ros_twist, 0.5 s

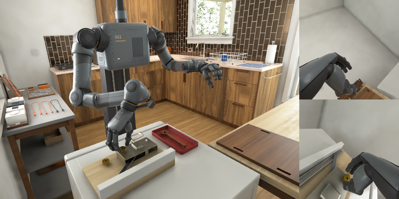R 492 -266 90, 2 0 -100, 19 -98 0, 29, tips 15 23 123, 25 67 124, 6 70 125, -13 42 58. L 508 250 254, 70 -30 -65, -60 26 -76, 48, tips 17 -15 124, 26 -79 125, 6 -79 125, -13 -40 66. Camera 1047 -506 482, -78 53 -33, 57 82 -4

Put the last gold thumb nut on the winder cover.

right_twist: {linear: {x: -0.014, y: -0.056, z: 0.030}, angular: {x: -0.02, y: -0.01, z: 1.34}}
right_gripper: {position: 0.037}
right_thumb: {thumb_x: 0.001, thumb_y: 0.005, thumb_z: 0.002}
right_index: {index_x: 0.000, index_y: 0.000, index_z: 0.000}
right_middle: {middle_x: 0.000, middle_y: 0.000, middle_z: 0.000}
right_ring: {ring_x: 0.001, ring_y: -0.003, ring_z: 0.009}
left_twist: {linear: {x: 0.000, y: 0.000, z: 0.000}, angular: {x: 0.00, y: 0.00, z: 0.00}}
left_gripper: {position: 0.048}
left_thumb: {thumb_x: 0.000, thumb_y: 0.000, thumb_z: 0.000}
left_index: {index_x: 0.000, index_y: 0.000, index_z: 0.000}
left_middle: {middle_x: 0.000, middle_y: 0.000, middle_z: 0.000}
left_ring: {ring_x: 0.000, ring_y: 0.000, ring_z: 0.000}
